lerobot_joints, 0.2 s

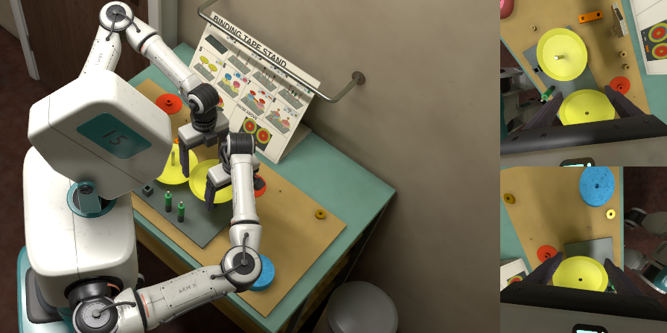R joints 87 -9 -81 73 -93 94 153, 409 140 150, -3 8 -100, -95 -33 0, 104. L joints 128 63 -127 126 -77 74 166, 368 256 150, 3 -7 -100, 94 33 1, 104. Torso joints 330. Base. Camera 115 -711 1574, 22 54 -82, 97 -23 11
{"right_j1.pos": 87.3, "right_j2.pos": -9.3, "right_j3.pos": -80.6, "right_j4.pos": 73.0, "right_j5.pos": -93.3, "right_j6.pos": 94.4, "right_j7.pos": 152.8, "right_grip.pos": 81, "left_j1.pos": 128.2, "left_j2.pos": 62.9, "left_j3.pos": -127.0, "left_j4.pos": 126.0, "left_j5.pos": -77.0, "left_j6.pos": 74.3, "left_j7.pos": 165.6, "left_grip.pos": 81, "t1.pos": 330.3, "forward.pos": 0.0, "left.pos": 0.0, "turn_left.pos": 0.0}

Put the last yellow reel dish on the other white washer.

{"right_j1.pos": 85.9, "right_j2.pos": -9.1, "right_j3.pos": -81.5, "right_j4.pos": 73.7, "right_j5.pos": -94.2, "right_j6.pos": 92.5, "right_j7.pos": 152.9, "right_grip.pos": 81, "left_j1.pos": 125.0, "left_j2.pos": 63.4, "left_j3.pos": -126.2, "left_j4.pos": 126.3, "left_j5.pos": -79.3, "left_j6.pos": 72.7, "left_j7.pos": 166.0, "left_grip.pos": 81, "t1.pos": 330.0, "forward.pos": -0.1, "left.pos": 0.0, "turn_left.pos": 0.0}
